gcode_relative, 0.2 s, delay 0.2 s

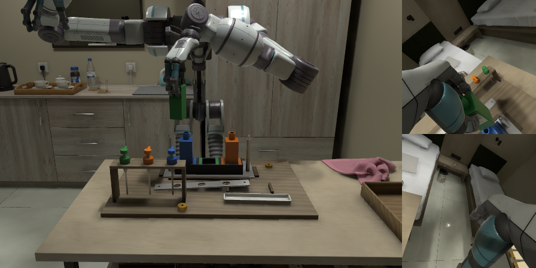R 531 -509 522, 0 0 -100, 91 -42 0, 119, tips 21 -14 152, 30 130 154, 6 130 155. L 653 -57 320, 1 -1 -100, -96 29 -1, 40, tips 21 -26 153, 31 -86 155, 6 -87 154. Base. Camera 1794 45 535, -95 -2 -31, -2 100 0

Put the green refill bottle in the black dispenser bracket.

T2 G91 G1 X0.2 Y31.4 Z-40.0 A-0.1 B-0.1 C5.5 S24.6
